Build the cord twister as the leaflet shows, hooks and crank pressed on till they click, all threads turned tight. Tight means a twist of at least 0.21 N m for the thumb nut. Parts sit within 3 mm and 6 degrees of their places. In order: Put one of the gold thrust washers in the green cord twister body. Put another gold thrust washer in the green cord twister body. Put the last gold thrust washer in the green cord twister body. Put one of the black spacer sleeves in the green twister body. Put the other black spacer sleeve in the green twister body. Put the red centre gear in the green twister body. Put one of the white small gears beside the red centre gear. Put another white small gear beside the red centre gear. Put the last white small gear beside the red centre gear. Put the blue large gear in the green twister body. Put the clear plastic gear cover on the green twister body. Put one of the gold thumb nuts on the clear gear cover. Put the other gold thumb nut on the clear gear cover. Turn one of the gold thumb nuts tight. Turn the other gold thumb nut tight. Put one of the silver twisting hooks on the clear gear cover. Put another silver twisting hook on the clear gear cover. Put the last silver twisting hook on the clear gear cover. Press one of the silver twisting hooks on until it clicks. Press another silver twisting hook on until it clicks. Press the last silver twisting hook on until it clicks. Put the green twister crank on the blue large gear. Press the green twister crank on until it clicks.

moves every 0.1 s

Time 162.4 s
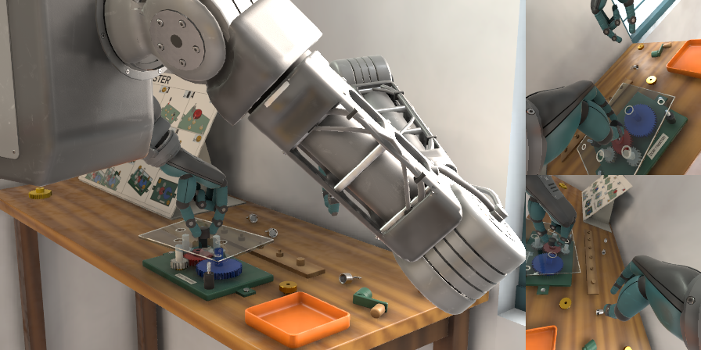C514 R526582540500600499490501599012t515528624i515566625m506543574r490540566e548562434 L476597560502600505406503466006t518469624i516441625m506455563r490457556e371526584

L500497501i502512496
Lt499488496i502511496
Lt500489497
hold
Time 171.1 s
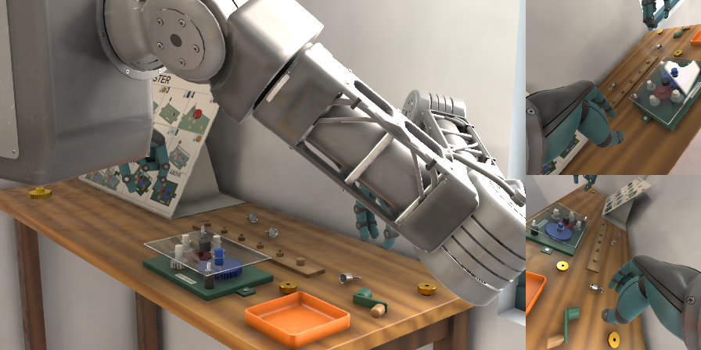C514 R545595537500600499461501592038t515521624i524574625m506574625r490540565e551558428 L445586591500600501405500468016t515475624i515431625m506457574r490460566e339511572

R519513497500492500500t500507499i500495499m500496499r500500499 L465487538499503500500
R519513497500492500500t500498500i500501500m500500501r500500501 L471490530499503501500
R519513497500492500500i500501500m500501500 L479492522
R519512497500492500500 L489496512500501500500
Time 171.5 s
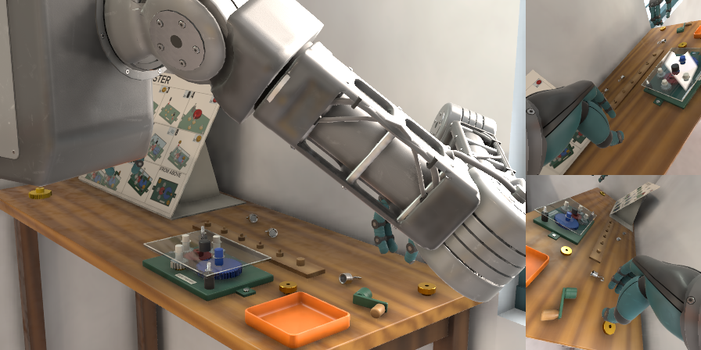C514 R553600536500600500451500587038t515521624i524574625m506574625r490540566e552557429 L435582603500600500404500471016t515475624i515431625m506457574r490460566e331509567

R519512497500492500500
R518513497499492499500
R519513496499492499500
R518512497500492500500
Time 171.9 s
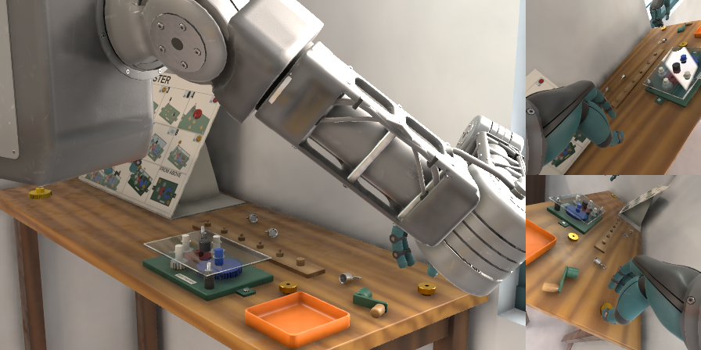C514 R561605534500600499441501581039t515520624i524574625m506574625r490540566e552557432 L434582603500600500404500471016t515475624i515431625m506457574r490460566e330509566

R517511497500493500500 L500500500
R511508498500496500500
R504503499500498500500
hold
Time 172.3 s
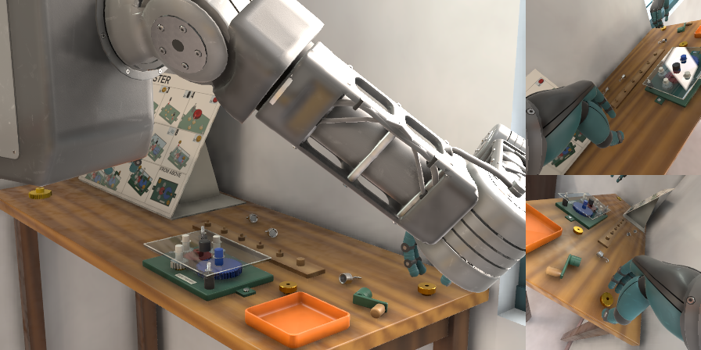C514 R564608534500600499437500577039t515520624i524574625m506574625r490540566e553557434 L434582603500600500404500471016t515475624i515431625m506457574r490460566e331509566

hold
R498506503
R497513505500501499500t500504500i500495500m500496500
R496516505
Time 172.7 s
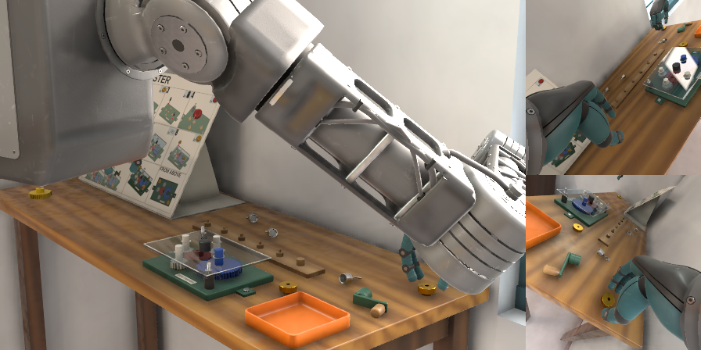C514 R563611535500600499437501578035t515522624i524571625m506572625r490540566e552558435 L434582603500600500404500471016t515475624i515431625m506457574r490460566e331509566

R498514502t500504500i500495500m500496500
Rt500503500i500495500m500496500
R500503500t500503500i500495500m500496500
Rt499503500i500495500m500496500
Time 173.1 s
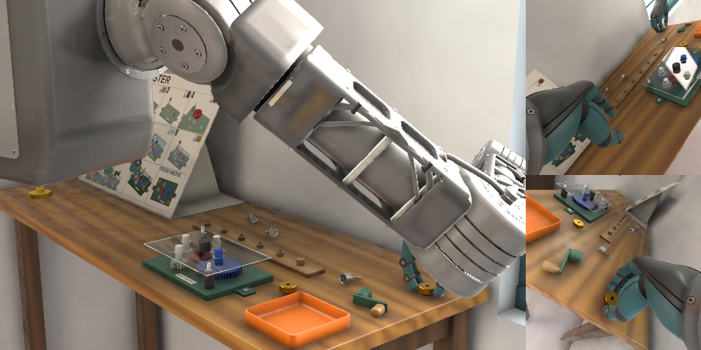C514 R563614535501600499437501578027t516525624i524566625m506568625r490540566e551559436 L434582603500600500404500471016t515475624i515431625m506457574r490460566e331509566

Rt499503500i500495500m500496500
Rt500499500i500500499m500496500
Ri500501499m500496500
Rt501504499i499496499m500499499
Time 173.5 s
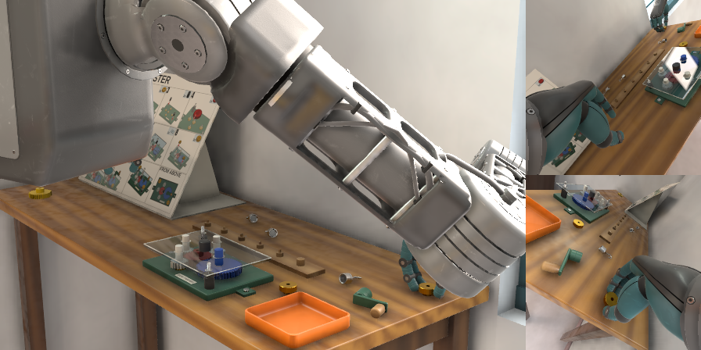C514 R563614535501600499437501578025t515524624i524565625m506563625r490540566e551559436 L434582603500600500404500471016t515475624i515431625m506457574r490460566e331509566

Rt501513497i499493499m500497498r500500498
R499498500t500511498m500498499r500500497
R496490500500498500500t500512498i499494499m500497499r500500497
R489481500500496500500t501513497i499492498m500495498r500500497
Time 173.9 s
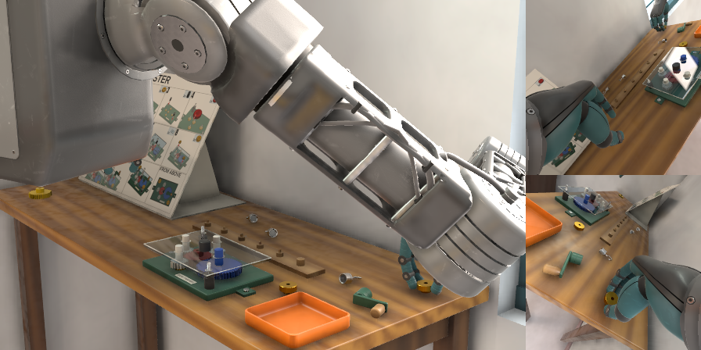C514 R562612535501600499436501577021t514527624i524563626m506564625r490540563e551559435 L434582603500600500404500471016t515475624i515431625m506457574r490460566e331509566

R472480500500490500500t502514497m500494498r500500497
R454486500500484501500t502515496i499490497m500493497r500500497
R443490500500480501500r500500497
R441490500500479501500t502516496r500501497
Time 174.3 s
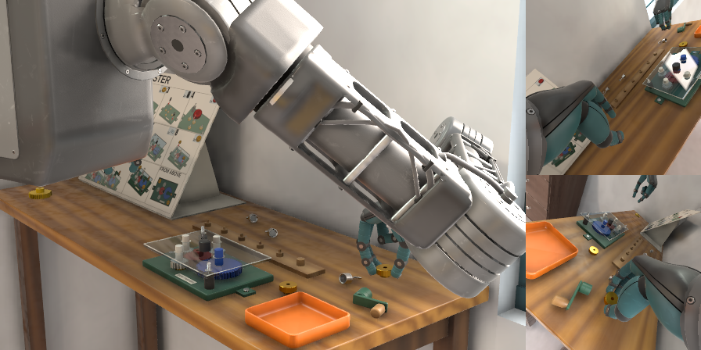C514 R543606535500600500420501561021t514527624i525562626m507564625r490540559e551559436 L434582603500600500404500471016t515475624i515431625m506457574r490460566e331509566

R442490500500479500500t502517495i498490497m499493497r500501497
R443490500499479500500t503519494m499492497
R443490500499479501500i498489496r500501498
R443490500500480501500t503519494m500491497
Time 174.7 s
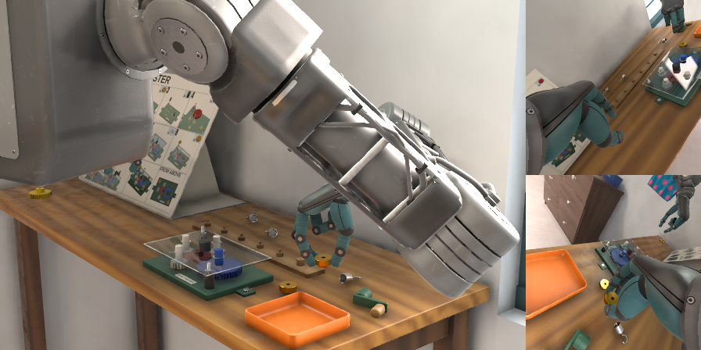C514 R520602535500600499406500535020t515528624i525562625m506563625r490542556e549561442 L434582603500600500404500471016t515475624i515431625m506457574r490460566e331509566

R442490500500480501500t503519494i497488496r500501499
R442490500500480500500r500501500
R442490500500479500500t503520494
R445491500500479501500
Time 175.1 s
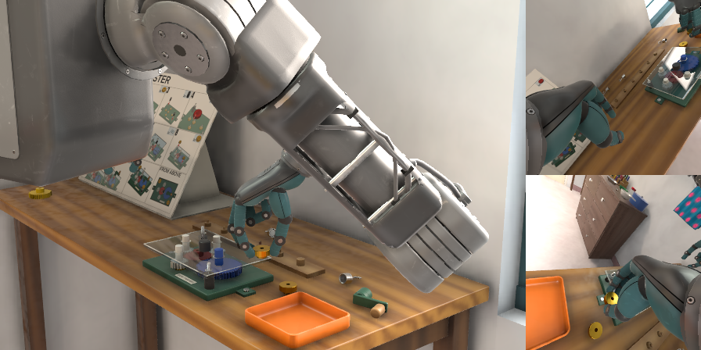C514 R496598535501600500400501506020t515528624i524562625m506563625r490543556e544564452 L434582603500600500404500471016t515475624i515431625m506457574r490460566e331509566

R455494500499479501500
R468498500499480500500
R481500500500480500500
R490500500500480501500
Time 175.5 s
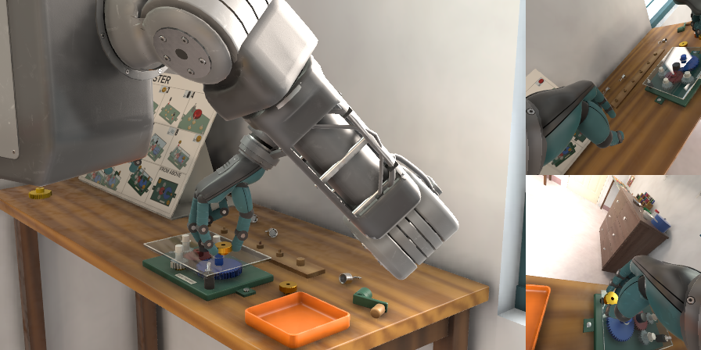C514 R484597535500600500403500478020t515528624i524562625m506563625r490543556e539565463 L434582603500600500404500471016t515475624i515431625m506457574r490460566e331509566

R495501500500480501500
R496501500500479500500
R495501500500479500500e502487520
R495501500500480500500e504483521
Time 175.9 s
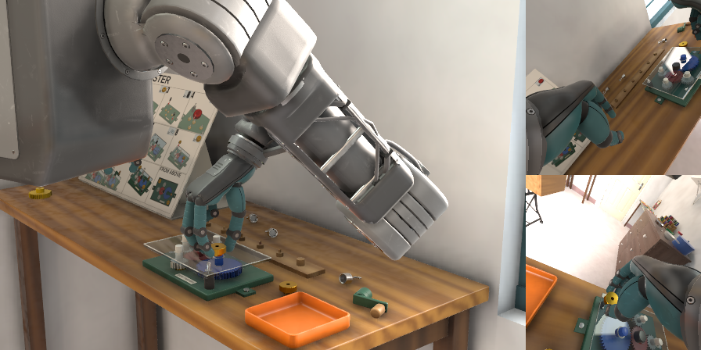C514 R482597535499600500413499450020t515528624i524562625m506563625r490543556e538562471 L434582603500600500404500471016t515475624i515431625m506457574r490460566e331509566

R496501500500480500500e506480521
R495501500500480500500e505478522
R495501500500480500500e504478522
R496501500500480500500e501480521
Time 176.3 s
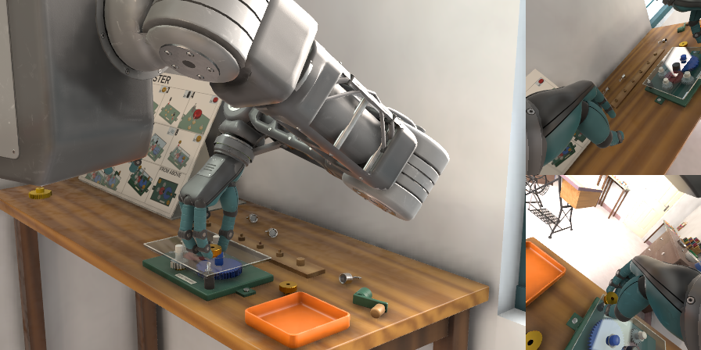C514 R481598535500600500428500430020t515528624i524562625m506563625r490543556e540554479 L434582603500600500404500471016t515475624i515431625m506457574r490460566e331509566

R496501500500481500500e499482520
R496501500500484500500e499482518
R497501500500489500500e499485514
R499500500500493500500
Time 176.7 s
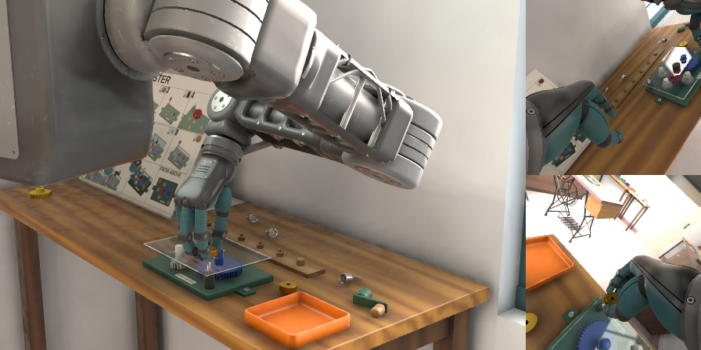C514 R479598535500600500446500416020t515528624i524562625m506563625r490543556e540547486 L434582603500600500404500471016t515475624i515431625m506457574r490460566e331509566

R499500500
R500500500500499500500
hold
R500500500
R500501500
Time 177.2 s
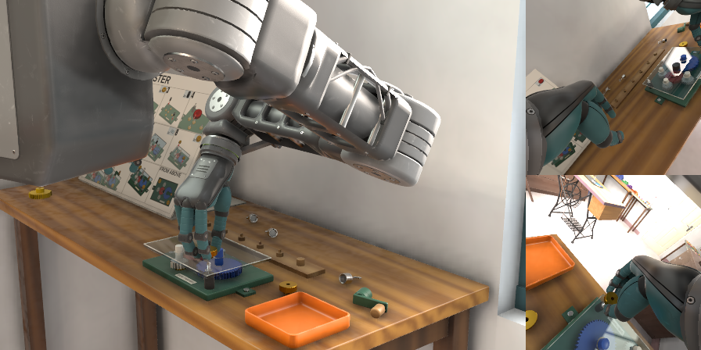C514 R479598535500600500449500414020t515528624i524562625m506563625r490543556e539546487 L434582603500600500404500471016t515475624i515431625m506457574r490460566e331509566

R500505500
R501509500
R501511500
R500511500t501520494i498487496m500492497
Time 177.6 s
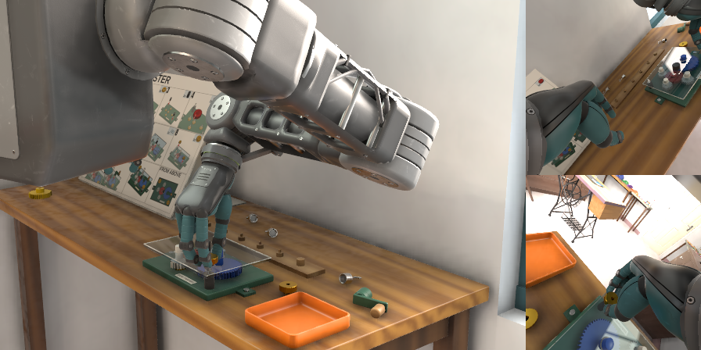C514 R479602535499600500448499414020t515528624i524562625m506563625r490543556e539547487 L434582603500600500404500471016t515475624i515431625m506457574r490460566e331509566

R500507500
hold
hold
hold
Lt500504501i500495501m500500504
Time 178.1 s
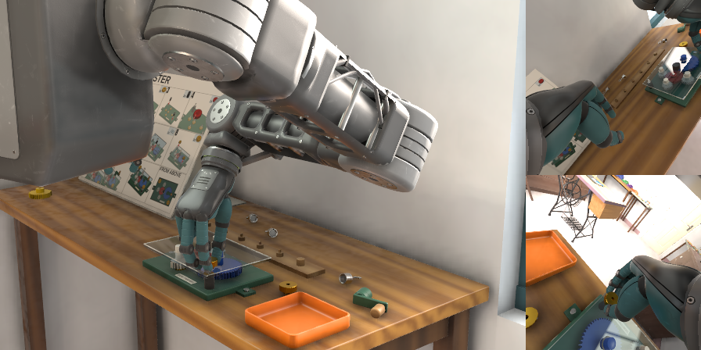C514 R479603535499600500448499414020t514528624i524562625m506563625r490543556e538548487 L434582603500600500404500471017t515475624i515430625m506457574r490460566e331509566

Lt499515502i501485502m499496521
Lt500527501i504473501m498475542
Lt500531498i508471498m497447544
Lt501523497i506480497m501443527
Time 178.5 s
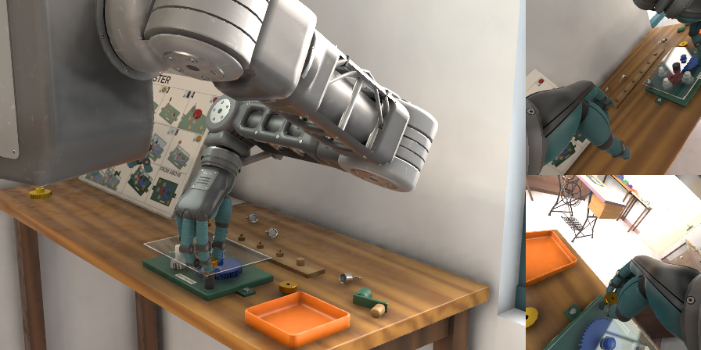C514 R479603535499600500448499414020t514528624i524562625m506563625r490543556e538548486 L434582603500600500404500471067t515500626i519403627m504433618r490460566e331509566

Li505491497m502465507
Lt500504499m502484500
Rt503520494
Rt502515496i498491497m500494498
Rt501505499i499497499m500498499
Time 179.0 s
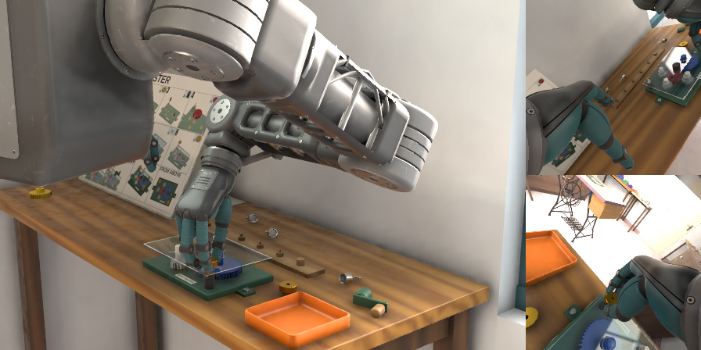C514 R479603535499600500448499414020t514527624i524562626m506563625r490543556e538548487 L434582603500600500404500471096t515512623i523398626m506394626r490460566e331509566

Rt500499500i500501500m500501500
Rt500497500i500503500m500503500
Rt500496500i500505500m500505500
Rt500493500i500511500m500509500r500498504
Rt501496500i500509500r500497506
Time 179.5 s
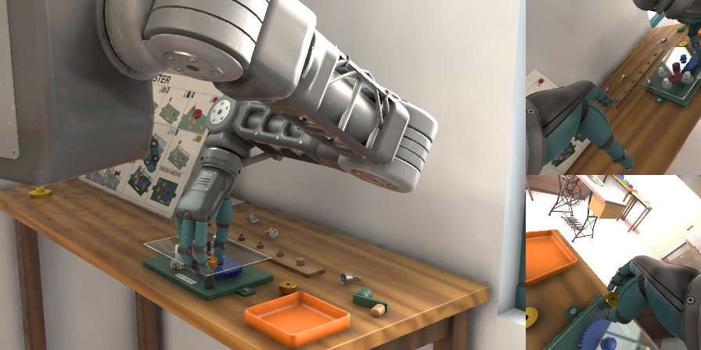C514 R479603535500600500448499414032t514522624i524568626m506569625r490542557e538548486 L434582603500600500404500471096t515512623i523399626m506394626r490460566e331509566

Ri500505500m500504500r500498507
R500498500r500500505
R501488500t500501500r500500504e504492502
R503478500
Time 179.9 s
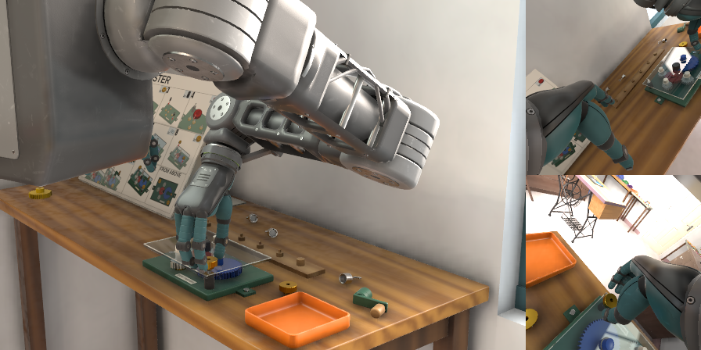C514 R479600535499600500449500414038t515520624i524573626m506573625r490540565e539547487 L434582603500600500404500471096t515512623i523399626m506394626r490460566e331509566

R509477500500506500500
R514484499500513500500
R519489497499518500500
R521489497499519500500 L502500498t500495502i500503500m500506500
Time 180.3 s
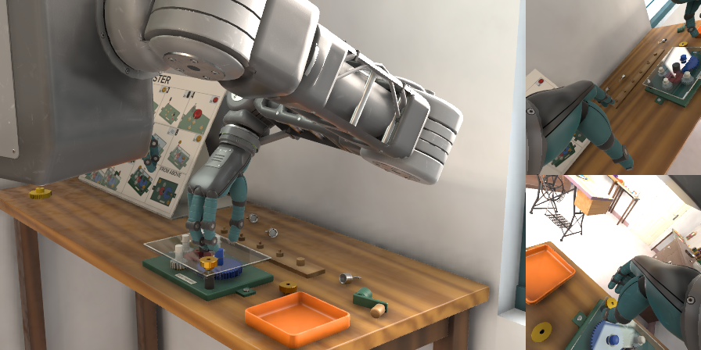C514 R485594534500600499434499425038t515521624i524573626m506573625r490540566e545544482 L434582603500600500404500471096t515512623i523399626m506394626r490460566e331509566

R522489498500519500500 L510501491t500489502i500509500m500512500
R522489498500519500500 L520503482t500488501
R522489498500520500500 L532505472t500489500i500505498m500511499e518500516
R522488498500520500500 L538505466i500507499m500511500e526500520
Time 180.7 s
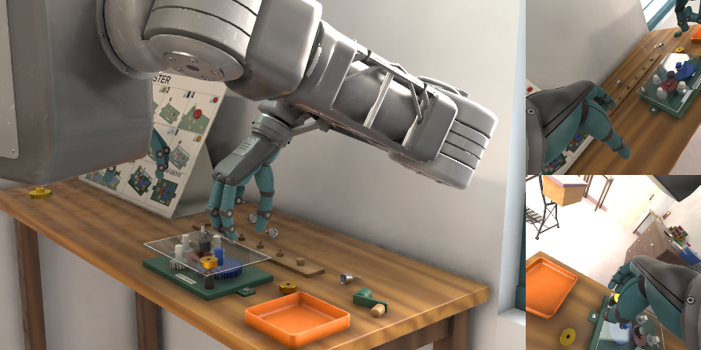C514 R493589534500600500418500443038t515521624i524573626m506573625r490540566e552543473 L441583597500600500404500471077t515500626i523408626m506407625r490460566e335510569

R522488498500519500500 L542504463500499500500i500510500m500512500
R522488498500519500500 L542505462t500497498i500512500m501512500
R522488498500519500500 L543506462500499500500t500491500i500511500m501511500
R521488498500520500500 L543506462t500488500i500504500m500505500
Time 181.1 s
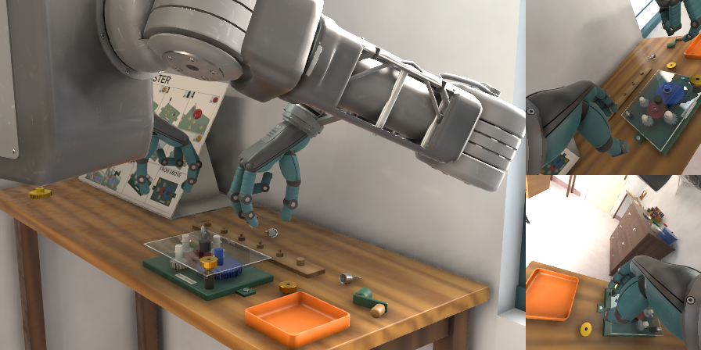C514 R503584533500600500404500471038t515521624i524573626m506573625r490540566e558541463 L461586580500600500405500470053t515491625i523423626m507424625r490460566e349512578

R522488498500520500500e513490476 L542505462500499500500t500488500i500505500m500504500e547509519
R522489498500519500500 L542505462t499500500i500502500e551510516
R522488498500519500500 L542505462t500497499i500506499m500505499r500500499e552511513
R521488498500519500500 L542506462500499500500t500499500i500501500m500501500r500500501e554514509
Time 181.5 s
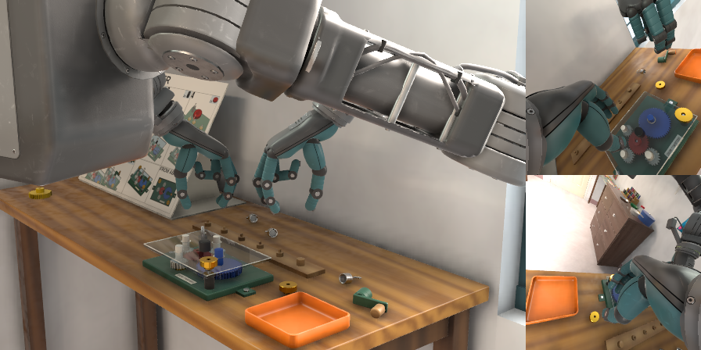C514 R512579532500600499400500498038t515521624i524573626m506573625r490540566e562537454 L478588564499600500405499469042t515484624i523427625m506428625r490460565e369516585

R522489498500519500500 L542507463t500494500i500502500m500502500r500499500e556515505
R522488498500519500500 L542508463t500497500i500498500m500498500r500500501e557516500
R522488498500520500500 L541514464500499499500e553519496
R521488498500520500500 L538521465e551522491
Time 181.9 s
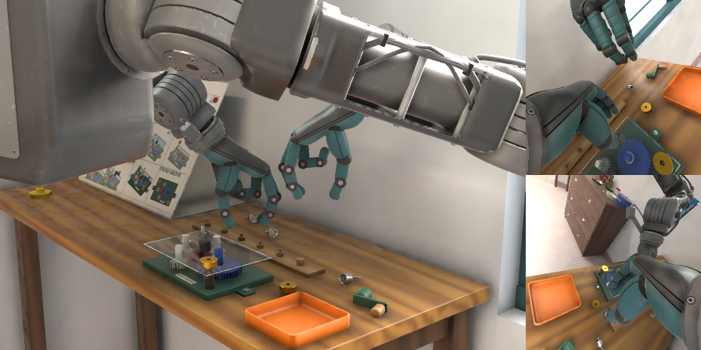C514 R521574531500600499403501526038t515521624i524573626m506573625r490540566e565533444 L495592550500600500405500468039t515480624i523426625m506426625r490460566e392523586

R521489497500519500500 L533531469500499500500e546525487
R522488497501519500500 L529535474
R522488498501519500500 L522533481
R522488498500520500500 L515525486500499499500
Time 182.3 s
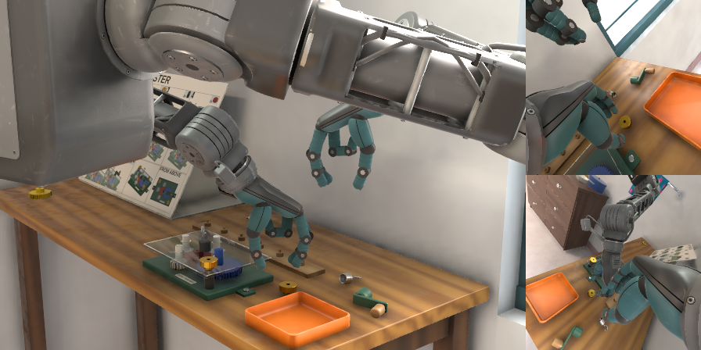C514 R530569530500600499414500551038t515521624i524573626m506573625r490540566e567529435 L506606540499600500406499467040t515480624i523426625m506426625r490460566e408533580

R521488499500519500500 L507514493
R521488498500519500500 L502506498
R521489498500519500500
R520489498500518500500
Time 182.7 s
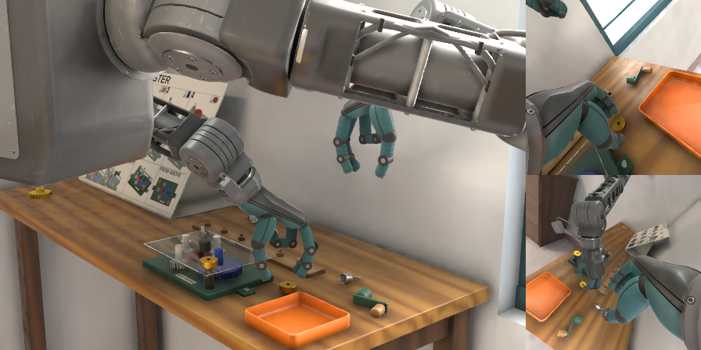C514 R538565529500600499431501572038t515521624i524573626m506573625r490540566e567525427 L507608539500600500406500466040t515480624i523426625m506426625r490460566e410536578

R516491499500515500500
R512493499501511500500
R506497500
hold
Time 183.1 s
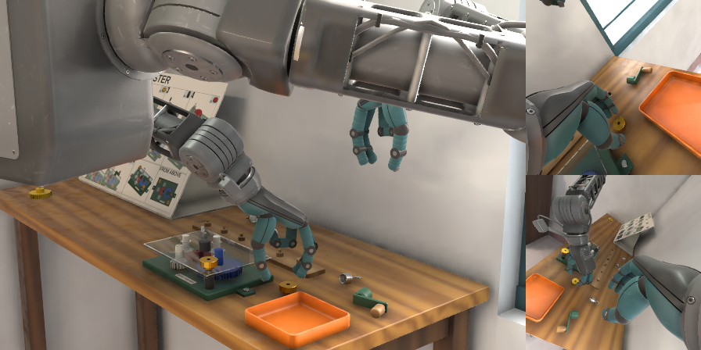C514 R543562529500600500441500581038t515521624i524573626m506573625r490540566e567523423 L507608539500600500406500466040t515480624i523426625m506426625r490460566e410536578

R500500500
hold
hold
L503506501
L505512502501501500500t500495500i500504500m500504500
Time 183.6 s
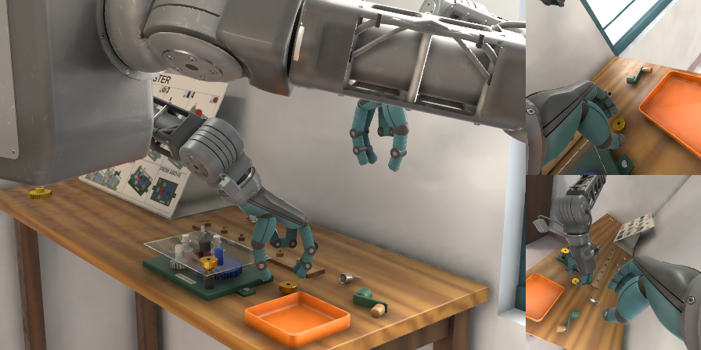C514 R543562529500600500441500580038t515521624i524573626m506573625r490540566e567523423 L507608539500600500406500466040t515480624i523426625m506426625r490460566e410536578

L505514502
L503513501i500504500m500504500
L501508500t500497500i500504500m500504500
Lt500497500i500504500m500504500
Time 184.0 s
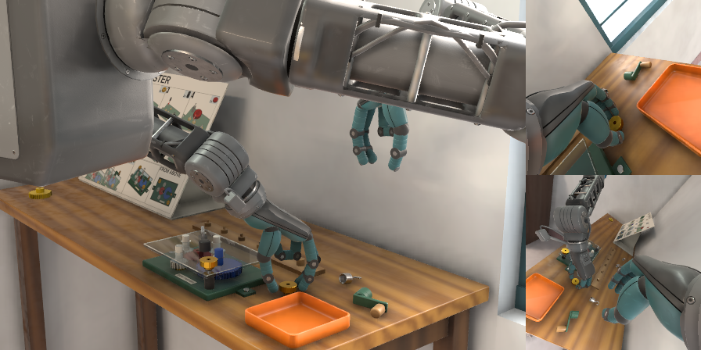C514 R543562529500600500441500580038t515521624i524573626m506573625r490540566e567523423 L509614540499600501406500467030t515475624i523431625m506431625r490460566e411539576

Lt500497500i500504500m500504500
Lt500496500i500504500m500504500
Li500504500m500504500
Lt499500500i501500500m499500500
Lt500493498i500503499m500503499r500500499
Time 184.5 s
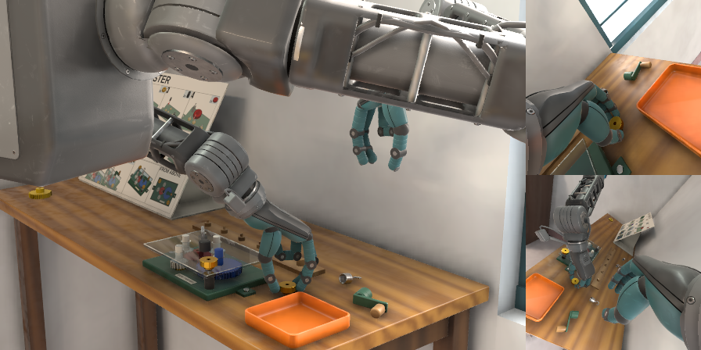C514 R543562529500600500441500580038t515521624i524573626m506573625r490540566e567523423 L509614539500600501405500467024t515473625i524435626m506435625r490460566e411539576

Lt501485496i499506498m500506497r500500497
L500498501t502480494i498509497m500509496e502496501
L499488501500499500500r500500497e501490504
L498475503500498500500i499510498m499509497r500500497
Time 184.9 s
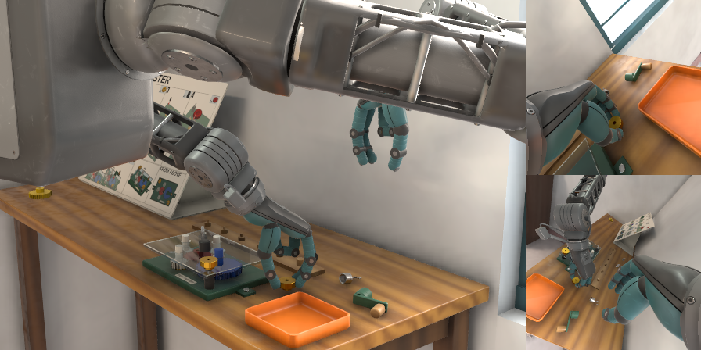C514 R543562529500600500441500580038t515521624i524573626m506573625r490540566e567523423 L509611540500600501406500466021t515471624i523435625m506436625r490460563e411537577

L493463510500495500500r500500497
L486459518500491500500i499510497m500509497r500500497
L476468528500489500500r500499497e473483513
L469482536500488501500e465485513
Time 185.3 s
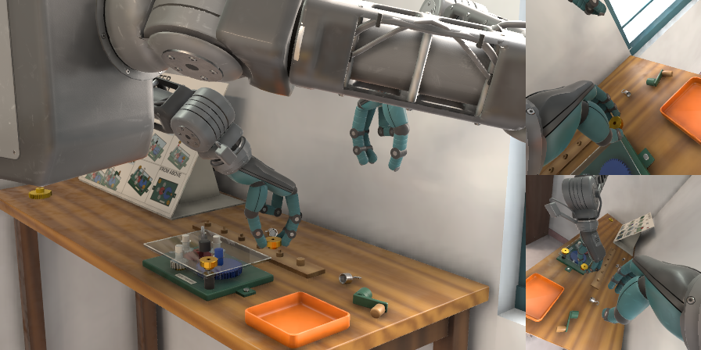C514 R543562529500600500441500580038t515521624i524573626m506573625r490540566e567523423 L504598546500600501410500457020t515471624i524436625m506436625r490460559e405530582

L465493541500489501500e459488511
L465498543500489500500r500499498e457493507
L464500543500489500500e456492505
L464501542500489500500
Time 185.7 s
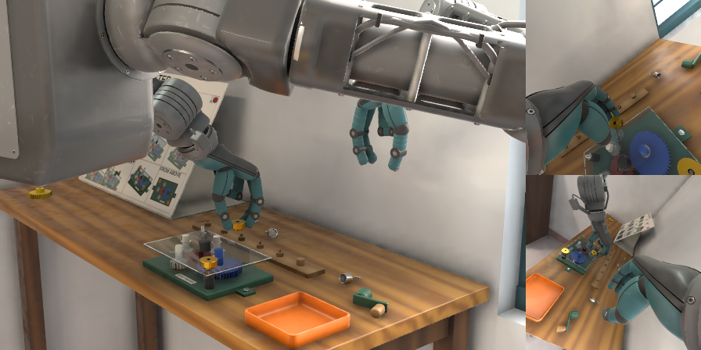C514 R543562529500600500441500580038t515521624i524573626m506573625r490540566e567523423 L489596563500600501418500443020t515471624i524436625m506436625r490458557e387526585

L465501542500489500500r500499499
L467503540500490500500
L473506533500492501500
L480508524500494501500e482496498
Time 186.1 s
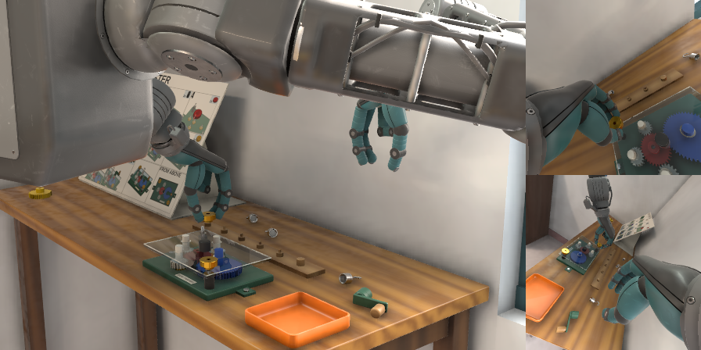C514 R543562529500600500441500580038t515521624i524573626m506573625r490540566e567523423 L476597579500600501426500432020t515471624i524436625m506436625r490457556e372525584

L490505513500496500500
hold
hold
hold
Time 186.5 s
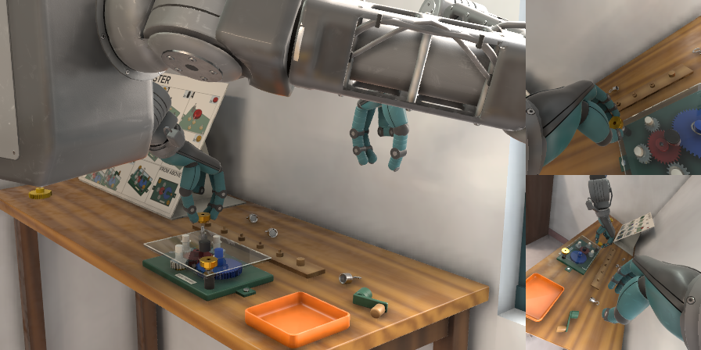C514 R543562529500600500441500580038t515521624i524573626m506573625r490540566e567523423 L473598582500600500429500430020t515471624i524436625m506436625r490457556e370524584

hold
L500501499
L499504499
L499510499
L500514500
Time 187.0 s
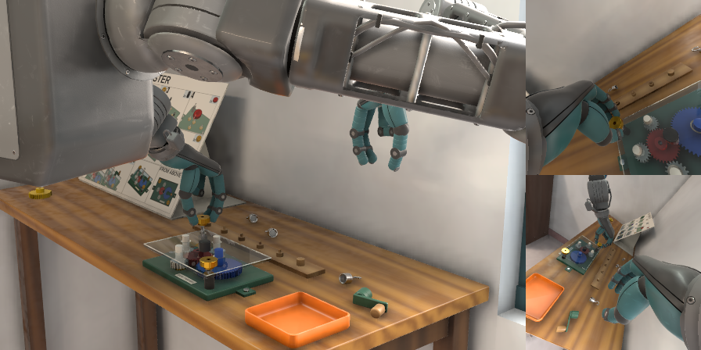C514 R543562529500600500441500580038t515521624i524573626m506573625r490540566e567523423 L473599582500600501429500430020t515471624i524436625m506436625r490457556e370525584

L500511500
L500505499
hold
hold
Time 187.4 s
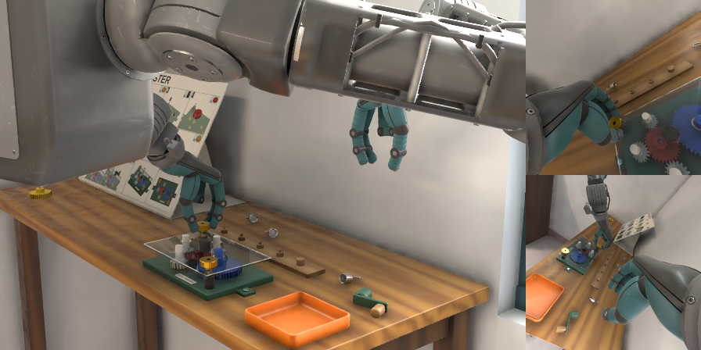C514 R543562529500600500441500580038t515521624i524573626m506573625r490540566e567523423 L473602582500600501429500430020t515471624i524436625m506436625r490457556e370526584

R495503500499496500500t500499500m500501500
R489506501499491500500
R483509502500486500500
R480511501500483500500
